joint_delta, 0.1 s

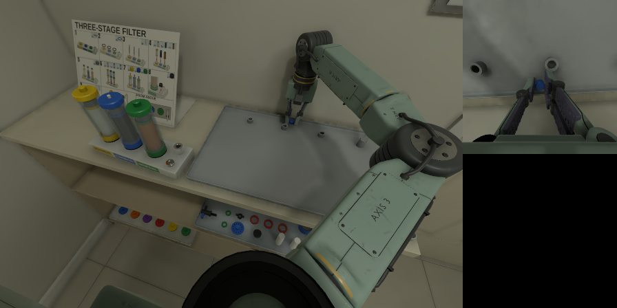R joints 39 98 -85 76 -84 97 -140, 828 -11 874, 0 0 -100, 6 100 0, 17. Torso joints 602. Base. Head 18 49. Camera 230 24 1328, 62 20 -75, 31 -95 0

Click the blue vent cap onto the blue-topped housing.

R500504503499503504500491 B500500500 E500500
